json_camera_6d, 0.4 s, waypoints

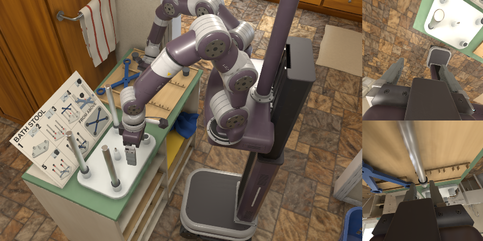R -186 -176 1637, -25 91 33, 90 35 -27, 35. L -148 93 1064, -6 66 75, 16 -73 66, 94. Base. Camera 2051, 1 -63 -78
{"right": {"position": [-0.186, -0.176, 1.637], "rotation": [0.356, -0.225, 0.907, 0.900, 0.346, -0.267], "gripper": 0.035}, "left": {"position": [-0.148, 0.093, 1.064], "rotation": [-0.985, -0.162, 0.065, 0.164, -0.732, 0.661], "gripper": 0.094}, "base": [0.000, 0.000, 0.000]}

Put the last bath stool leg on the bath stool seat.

{"right": {"position": [-0.174, -0.178, 1.679], "rotation": [0.356, -0.232, 0.905, 0.900, 0.347, -0.265], "gripper": 0.035}, "left": {"position": [-0.148, 0.094, 1.064], "rotation": [-0.985, -0.161, 0.065, 0.164, -0.732, 0.661], "gripper": 0.094}, "base": [0.000, 0.000, 0.000]}
